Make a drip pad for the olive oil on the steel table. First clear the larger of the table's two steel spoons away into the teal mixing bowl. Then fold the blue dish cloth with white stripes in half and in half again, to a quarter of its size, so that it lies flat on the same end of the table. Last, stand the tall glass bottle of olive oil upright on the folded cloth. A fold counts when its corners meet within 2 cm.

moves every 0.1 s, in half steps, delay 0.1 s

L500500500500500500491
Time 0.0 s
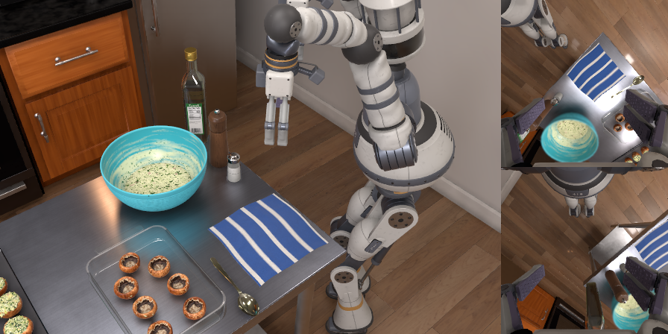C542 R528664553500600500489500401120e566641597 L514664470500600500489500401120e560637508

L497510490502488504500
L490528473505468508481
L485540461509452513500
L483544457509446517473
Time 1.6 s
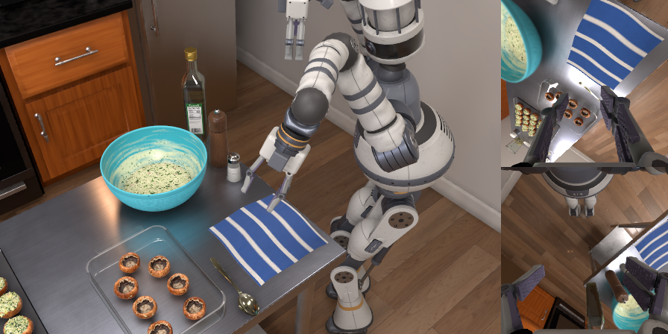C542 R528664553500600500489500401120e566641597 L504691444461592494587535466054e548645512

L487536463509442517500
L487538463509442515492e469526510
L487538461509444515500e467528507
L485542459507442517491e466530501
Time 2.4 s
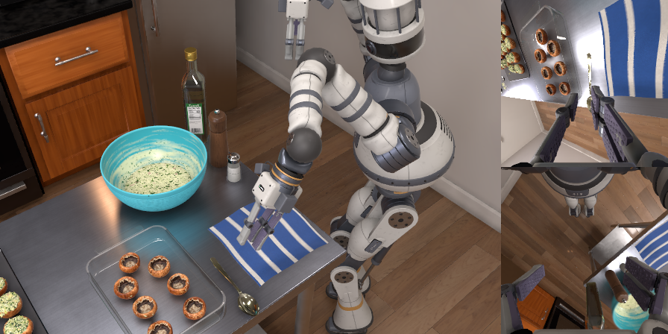C542 R528664553500600500489500401120e566641597 L498708428455584470574554540023e537654512

L480570468504476506500
L482566478502488502500
L483560487e477528486
L485554491
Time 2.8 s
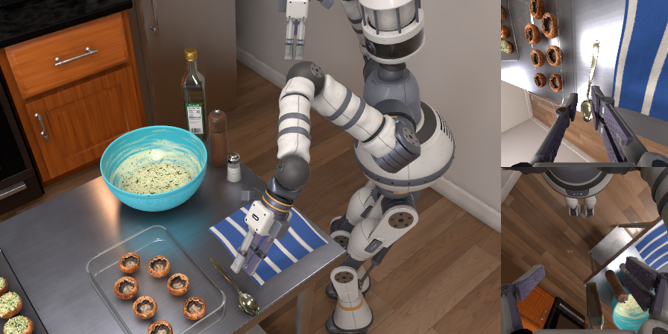C542 R528664553500600500489500401120e566641597 L495721422457583466565555552023e531661508

L489538493
L494520498
hold
hold
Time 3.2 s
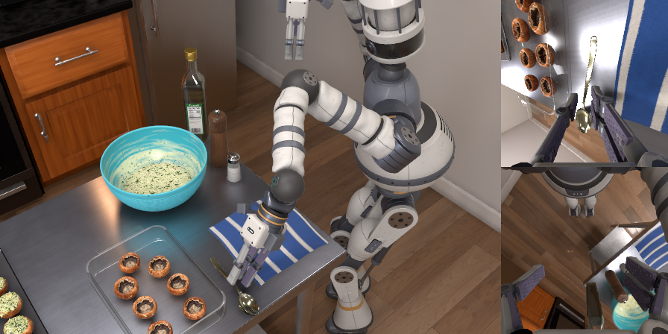C542 R528664553500600500489500401120e566641597 L493728421457583466565555552023e528664505

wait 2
L500504498
L500508498500498500500
L498510496
L496510496
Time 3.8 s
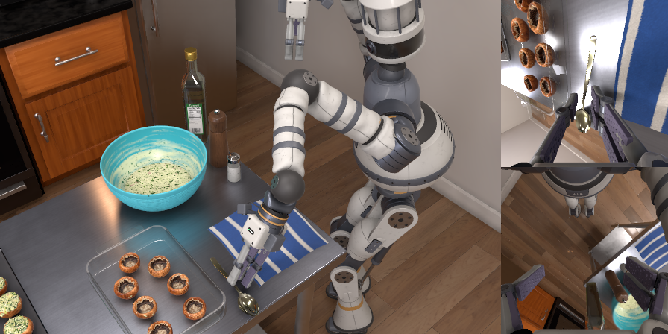C542 R528664553500600500489500401120e566641597 L493729420457583465565555552023e528665505

L496508496
L496510498
L496510498
L496510496
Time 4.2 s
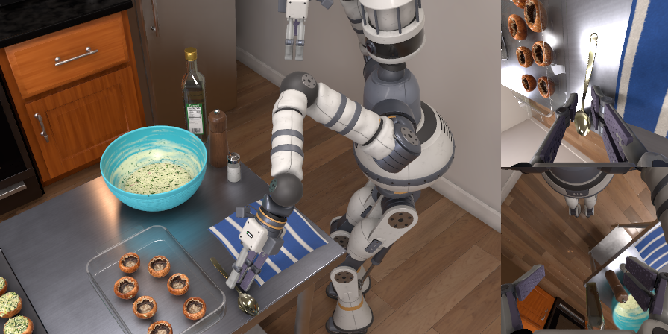C542 R528664553500600500489500401120e566641597 L492730420457583465565555552023e527665504

L500500500
hold
hold
hold
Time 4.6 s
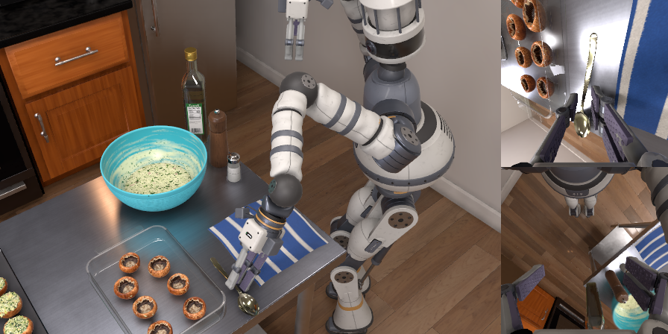C542 R528664553500600500489500401120e566641597 L492731420457583465565555552023e527666504

hold
hold
L500506498
L500512498500500500477
hold
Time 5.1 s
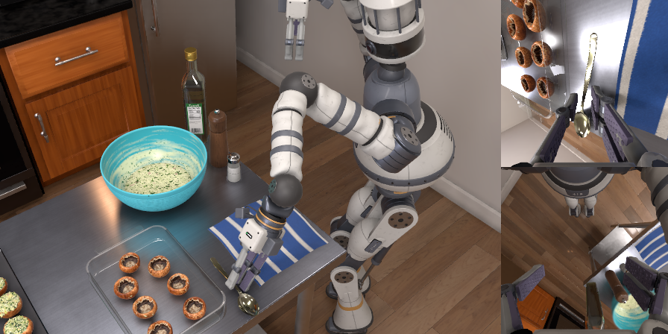C542 R528664553500600500489500401120e566641597 L492731420457583465565556552022e527666504

hold
hold
hold
hold
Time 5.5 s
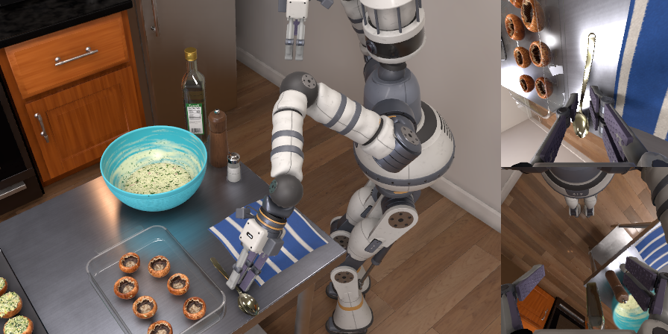C542 R528664553500600500489500401120e566641597 L492732420457583465565555552016e527666504

hold
hold
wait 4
L502504500500500500500
hold
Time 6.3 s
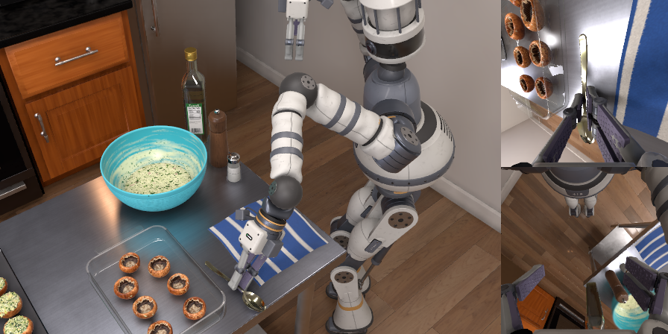C542 R528664553500600500489500401120e566641597 L492732419457583465565556552006e527666504

hold
L500504500
hold
hold
L509482509
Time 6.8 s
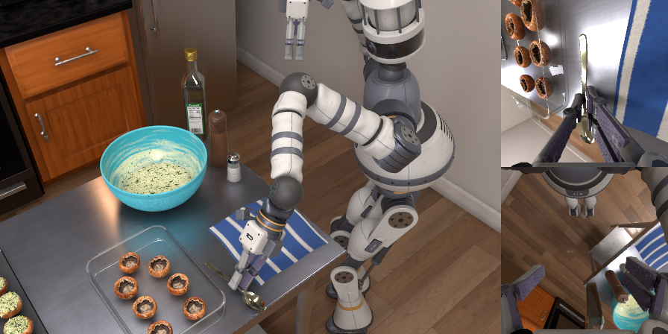C542 R528664553500600500489500401120e566641597 L492732420456583465564556552006e527666504

L515456517
L511426537502500496500e525472540
L502416556507500491500e524480552
L480414577511500487500e520490554
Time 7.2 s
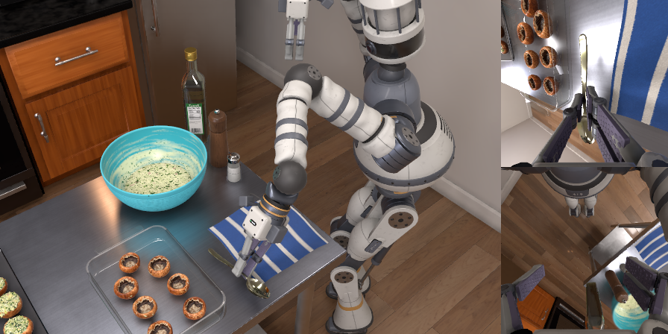C542 R528664553500600500489500401120e566641597 L494722424457584466565555553006e530662508

L463420589515500483500e513500545
L452426597516500479500
L448430598516502479500
L440438600513506483500
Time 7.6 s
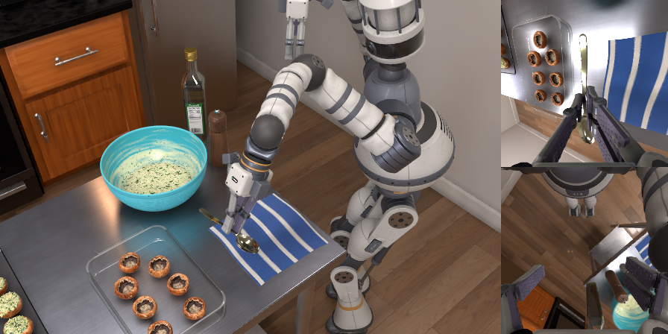C542 R528664553500600500489500401120e566641597 L487707442468591474571541557006e532662518

L432450601511510487500
L422466600509516493500
L414480600506520496500e488514495
L410492595504524498500e483522491
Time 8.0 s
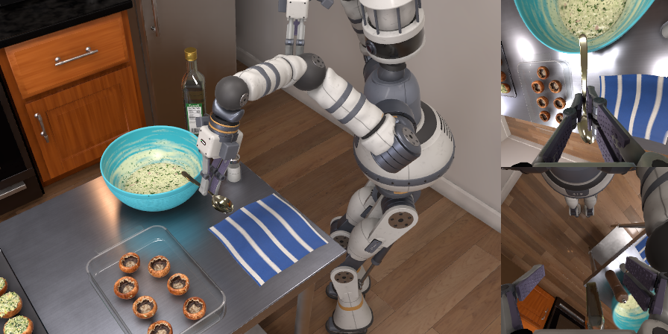C542 R528664553500600500489500401120e566641597 L473698461475595482578531554006e533662519

L410500595502528500500
L410510595500530504500
L415512592499532508500
L421522592499534510500
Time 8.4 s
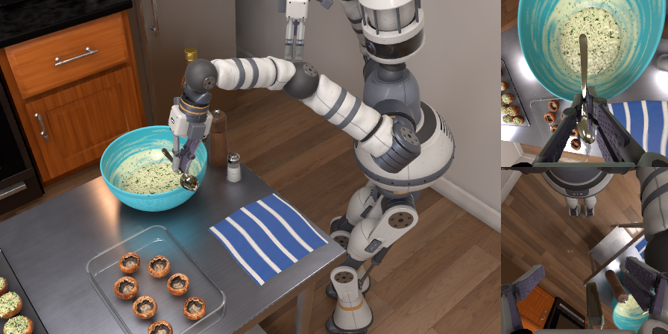C542 R528664553500600500489500401120e566641597 L456698479472595486587531539006e529666516

L429528585499536512500
L440530574499532512500
L455524559499526510500
L473514534500516506500
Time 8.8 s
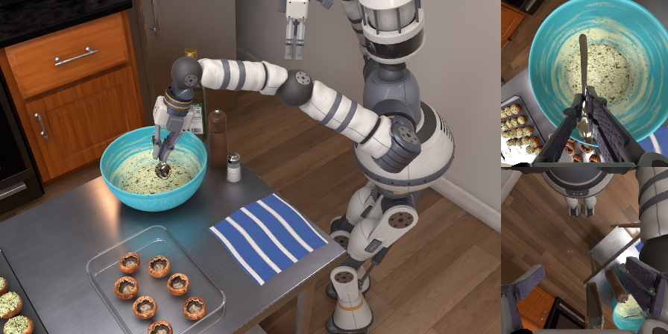C542 R528664553500600500489500401120e566641597 L444703493465593491591536521006e526671515

hold
L498500502
hold
L500500502
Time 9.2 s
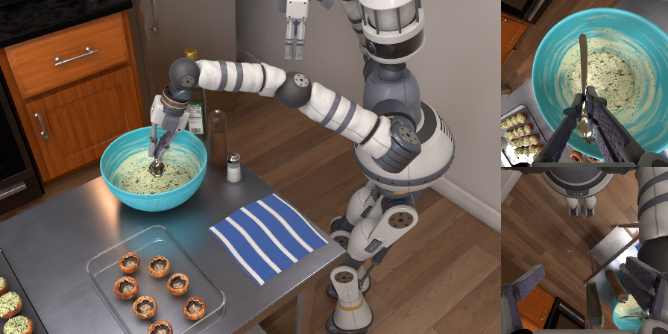C542 R528664553500600500489500401120e566641597 L440705497462592494591539514006e525672515

L498510500500498498500
L496528500502492496500
L494550500502488494500
L492564499503482492500
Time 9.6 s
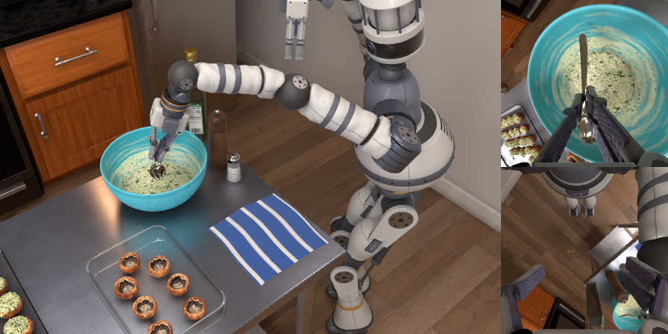C542 R528664553500600500489500401120e566641597 L440708497463593493591537518006e525673515

L490570499501480490500
L490568497501482492500
L494556498502488494500
L498540500
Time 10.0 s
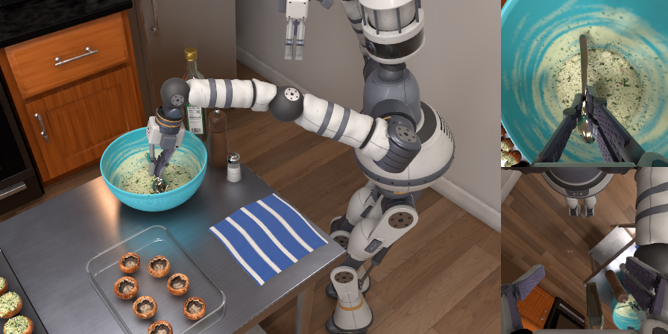C542 R528664553500600500489500401120e566641597 L438722497470595490590532529006e521680513

L500528502500498498500
hold
L498508504498500498516
L500502500
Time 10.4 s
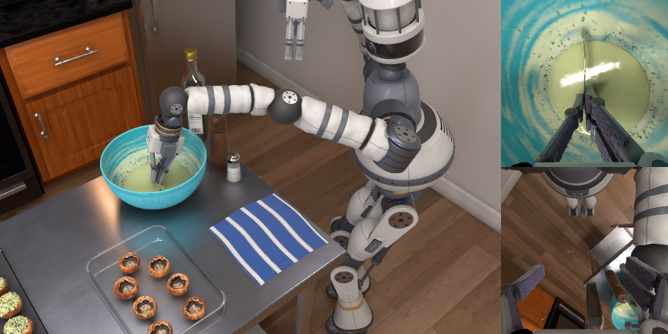C542 R527664553500600500489500401120e566641597 L438726497471595490590530531002e520683513

hold
hold
hold
L500500500
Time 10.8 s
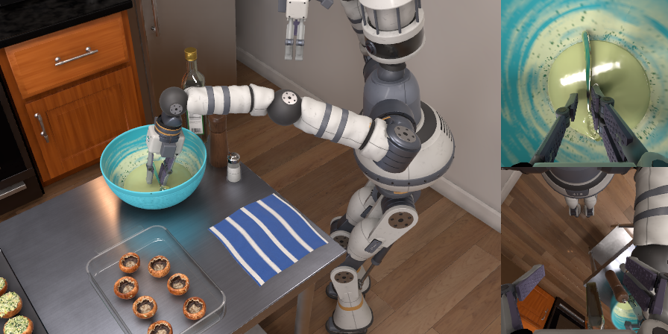C542 R528664553500600500489500401120e566641597 L438727497472595490590530531022e520683513

hold
hold
hold
hold
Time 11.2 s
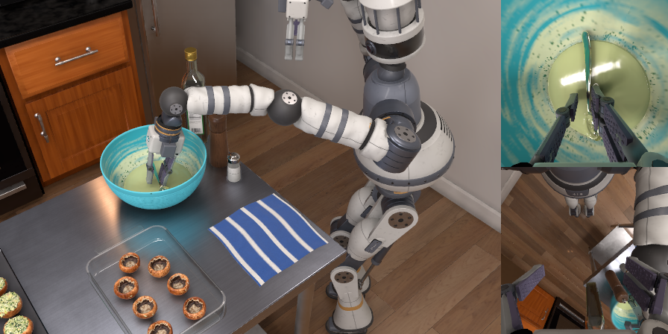C542 R528664553500600500489500401120e566641597 L438727497472595490590530531022e520683513

hold
hold
hold
hold
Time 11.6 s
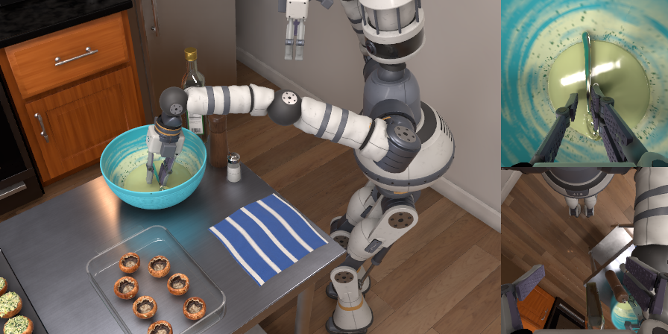C542 R528664553500600500489500401120e566641597 L438727497472595490590530531022e520683513

hold
L504474500
L510446501500500502500
L516412499500500504500
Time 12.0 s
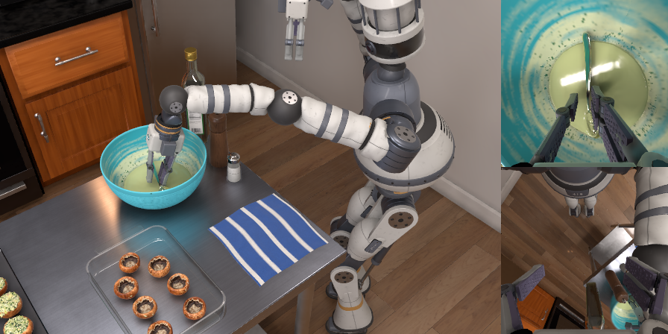C542 R528664553500600500489500401120e566641597 L438724497472595490590530531022e520683512

L520394500502502506503e517456493
L528384496504502506500
L535394491
L527430492504500500500
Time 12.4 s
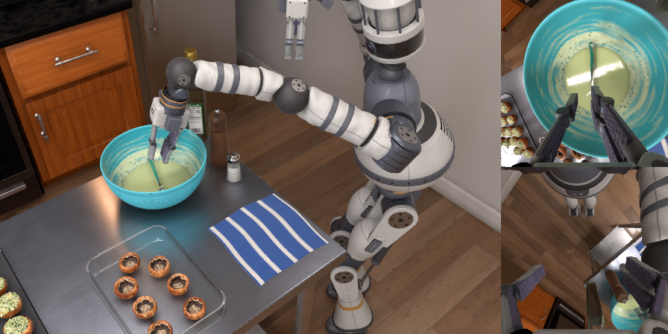C542 R528664553500600500489500401120e566641597 L443703497467594492589533530022e524674512

Le509478483
hold
Le509484491
L502498500
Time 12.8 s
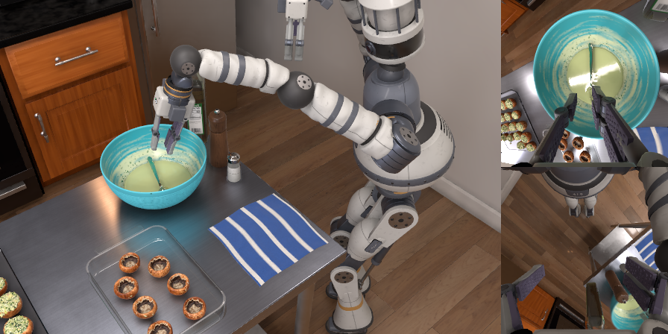C542 R527664553500600500489500401120e566641597 L445698496468594493589533531025e526668509

Le509482489
Le507486487
L510496497502500502509
L535488485506502506500e554432528
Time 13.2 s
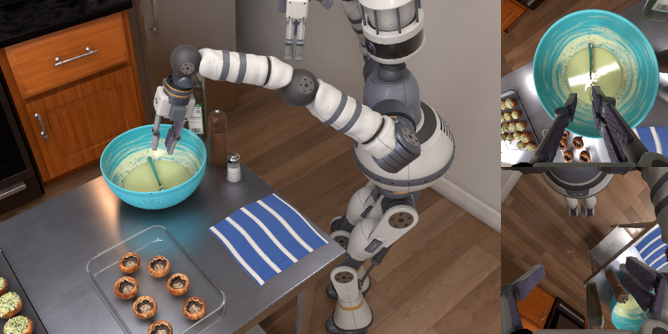C542 R528664553500600500489500401120e566641597 L445697496468594493589533531025e527665507

Re500500500 L556486478508502507500e574420534
R500502498500498502495 L566484473509502509520
R496522480501482508500 L581494466513504511500
R491542459501462516489 L600502456519504518510
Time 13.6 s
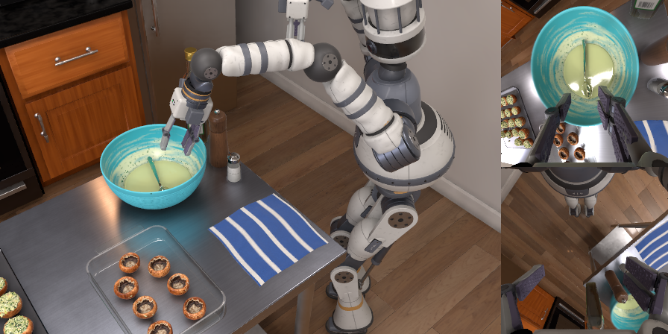C542 R527664553499600500490500401120e566640597 L456695492462592499588537531045e540651512

R492558443502446524500 L618508449521504520500e606434500
R491562437502438528491e497500514 L622514447523504518511e574468530
R487566437502432530500e476510520 L623514445523504518500e538494547
R485562439500430530495e460522525 L619508447522506522509e517504537
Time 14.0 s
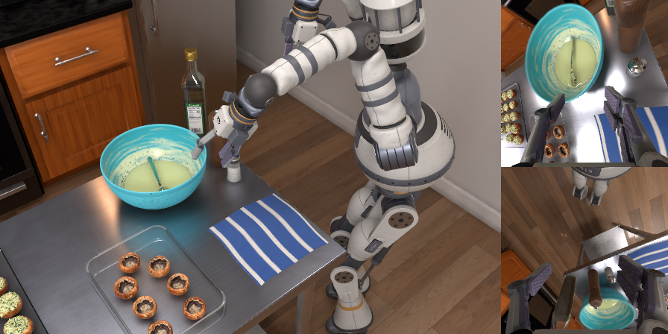C542 R526676542484599499526503404105e567640598 L479696482449585513583544534066e560639514

R489558441500430530500e460522523 L616512449522506522500e505500508
R490554443500430530496e469520518 L616522451523506520503e497496482
R490552443500430530500e479514514 L614530451523506520500e494490453
R490554447500432528496e475518514 L612546455523506518500e477494430
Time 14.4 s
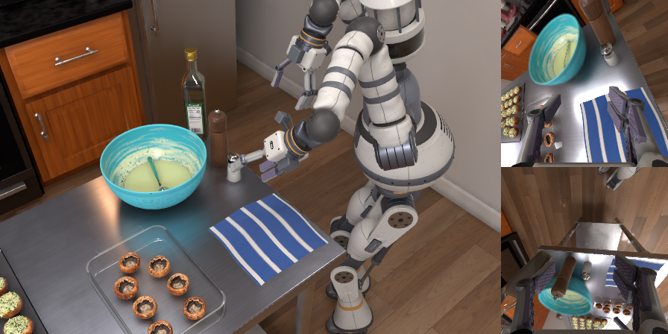C542 R523687530467594488566514426095e560644602 L502699472436572527576552538079e563638517

R490552445500430530500e473520512 L610556456523506518500e459502407
R492550445500432530496e471522510 L606562458521506518500e445514383
R492554445502430530500e467526507 L606568458519506518500e443530357
R492554445502430530496e466530503 L605570460519504518500e457546334
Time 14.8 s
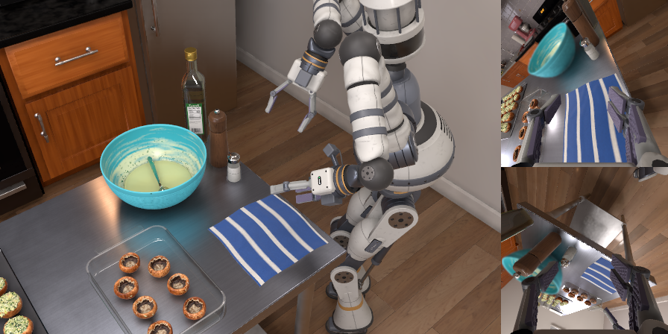C542 R522698520458586471588530462087e555648603 L524710464428557539569557543079e558638500

R492556443502430528500e462536501 L601572460519504516500e492552325
R493556441502430528495e460542497 L593572463519504514500e519562329
R493560439502432530500e456548493 L568574471513504509500e519570361
R491562437500430530495 L540576479508504505500e496578397
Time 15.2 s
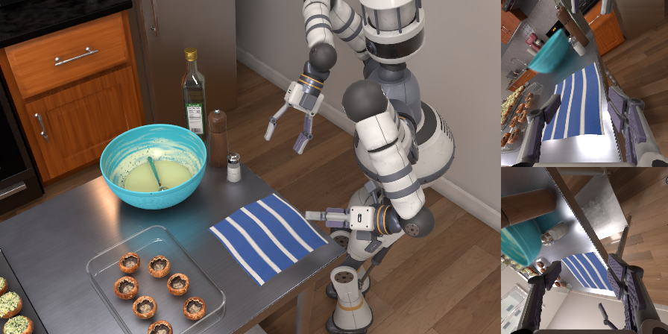C542 R520708509460579453588548506077e548654603 L543724457423542547563560549079e556647467

R491568437500432528500 L515568487504502500500e485566435
R489576435500436528500 L503558492
R492580445500450522500 L500536496
R491578463499468514500
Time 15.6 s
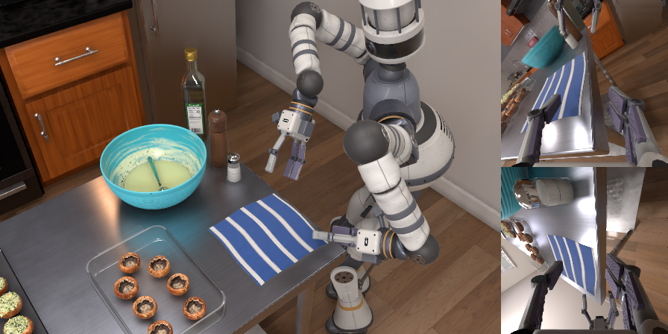C542 R518723496470572438566563541072e539666599 L546737455422539549562560550079e556660450

R491570483500486506500
R493560491 L500500500
R496538496e491524493
R500518500e494514500
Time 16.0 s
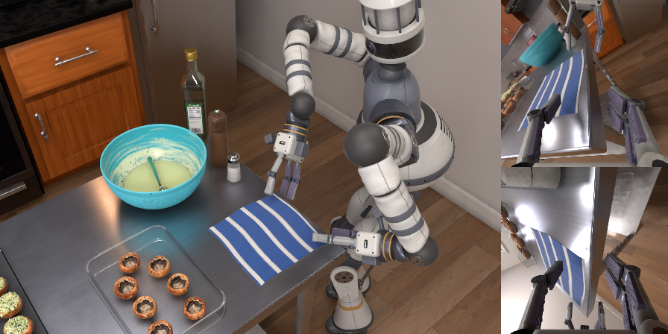C542 R517736492473571435559565547072e536674594 L546737455423540549563560550079e556661449

R500502502500500500500
hold
hold
R502512498 L502510498
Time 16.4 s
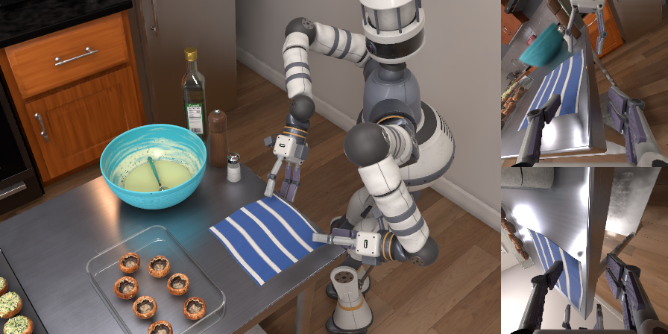C542 R517736492473571435559565547072e535676594 L546737455423540549563560550079e556660449

R502520496 L504518496
R502522496 L504520496
R500516500 L502516500
R505510512 L507508515
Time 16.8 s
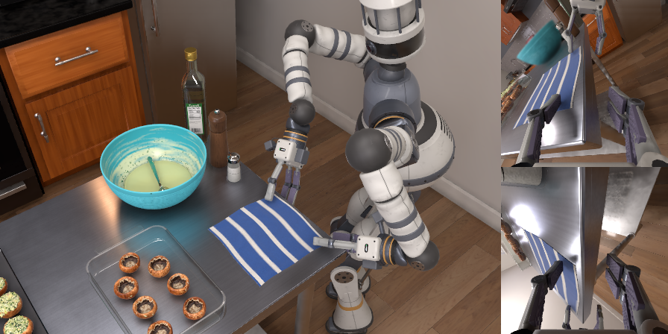C542 R517740491473571435559565547072e535677593 L546740454423540549563560550079e557662447

R510506523 L512506529
R514506531 L515506537
R515506533 L517506541
R513504533 L517506539e482510503
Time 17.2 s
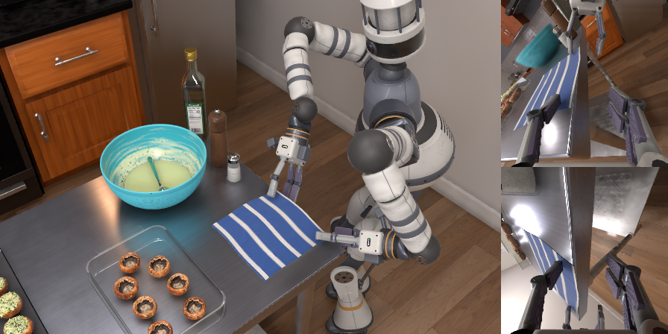C542 R519740496473570434559566546073e535676596 L549741460422539549562561550080e558663447

R512504529 L513504535e472518504
R501494514 L505494518e473508512
R492484499502500498463 L494484502500502496460e482492521
R485478489 L485478487500502498460
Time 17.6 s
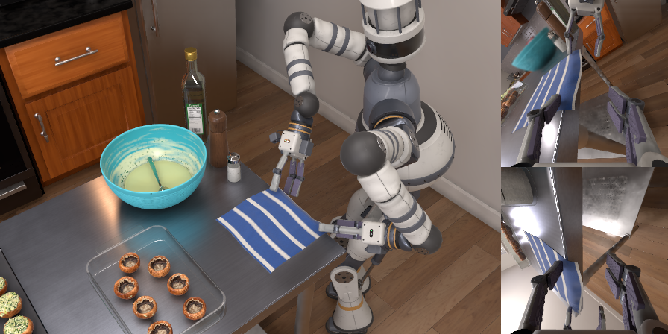C542 R520739500473571435559566547072e534675601 L550740465422540548562560550078e555664447

R483476487 L479478480500500500460
R483484489 L481484480502500500460
R487490491 L485490485502500500466
R494492496 L494490494500500500500
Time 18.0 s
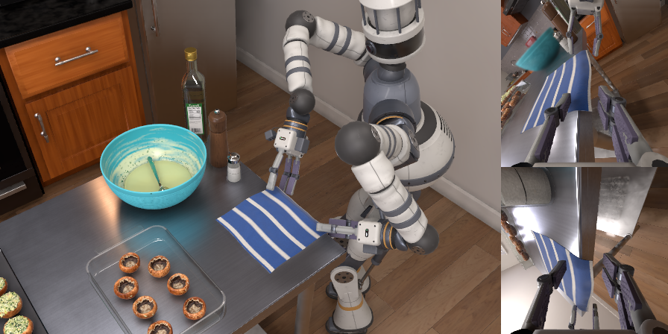C542 R517735498473571435559565547050e536673599 L547736461423540549563560550036e552661451

R504490502500500500462 L502490502500500500464
R508490507 L509490509
R509492507 L509492509
R506494504 L506492504
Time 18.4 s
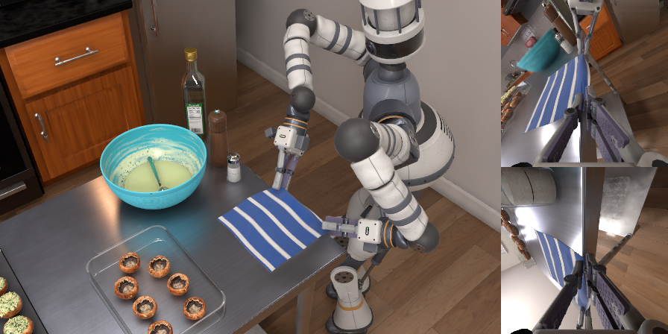C542 R518734498473571435559565547002e536672600 L548734462423540549563560550002e552660453

hold
R500498500
hold
hold
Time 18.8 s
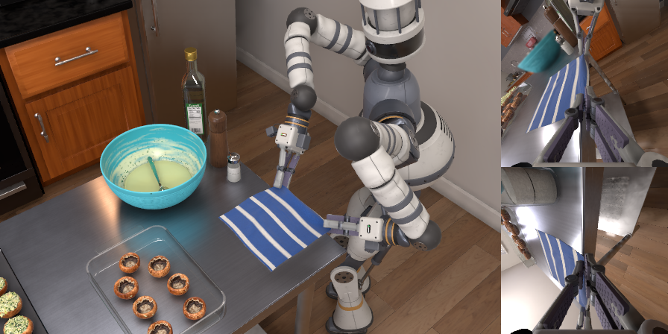C542 R518733499473571435559565547002e536671600 L548734462423540549563560550001e552660453

hold
R500478502507500491500 L502478502507500492500
R504454504516502481500e504492496 L506454506514500481500
R509428507522500472500 L507428509520500472500e484456571
